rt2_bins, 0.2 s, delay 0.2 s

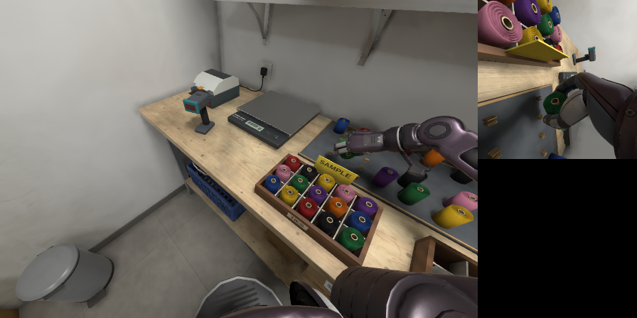R 387 -462 92, 47 -25 -85, 47 88 0, 38, tips 13 12 104, 20 62 105, 5 64 105, -8 35 48, -18 34 44. Base. Camera 126 -25 459, 66 -18 -73, -27 -96 0

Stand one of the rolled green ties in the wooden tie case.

0 125 128 129 138 144 107 181 128 128 128 128 128 128 128 128 128 127 129 127 128 129 127 128 128 128
